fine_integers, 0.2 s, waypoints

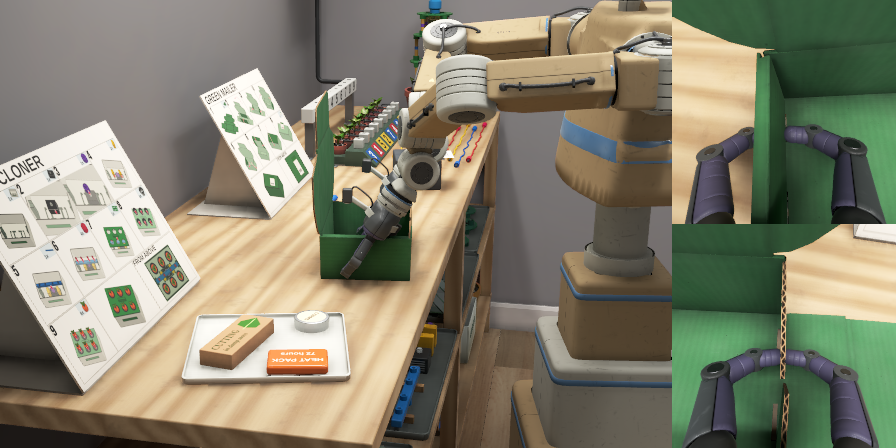R 492 -142 809, 61 -1 -79, -2 -100 0, 0, tips 0 -9 129, 0 5 130. L 513 98 808, 56 6 -83, -2 -100 -9, 6, tips 0 8 127, 0 -15 129. Base. Camera 439 1738 1409, 5 -95 -29, -100 -5 0
49185,-14206,80879,29682,-376,10115,0,0,-889,12950,0,538,13035,51277,9762,80823,-29299,658,-8998,601,0,779,12723,0,-1482,12884,0,0,0

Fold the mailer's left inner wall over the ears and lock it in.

49175,-14287,80532,29661,-410,10152,0,0,659,11859,0,-1956,10838,51414,10169,79449,-29365,925,-9609,762,0,961,12753,0,-1493,12855,2,-6,-1
